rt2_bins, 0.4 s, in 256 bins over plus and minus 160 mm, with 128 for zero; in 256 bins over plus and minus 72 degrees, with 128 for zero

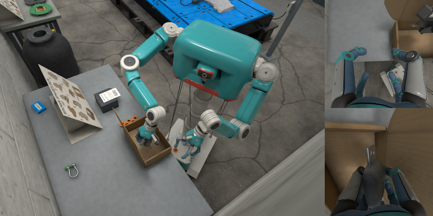R 566 -117 964, 35 -17 -92, 27 -92 28, 0, tips 0 -5 119, 4 0 118, 0 6 118, -5 0 120. L 519 100 1038, 43 -24 -87, 21 -91 36, 73, tips 0 43 123, 44 0 123, 0 -43 123, -43 0 123. Base. Camera 965 198 1953, -53 -28 -80, -52 85 5

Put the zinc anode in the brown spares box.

0 135 127 78 128 128 128 255 128 128 128 128 128 128 128 128 128 128 128 128 128 128 128 128 128 128 107 128 128 128 128 128 128 128 128 128 128 128 128 128 128 128
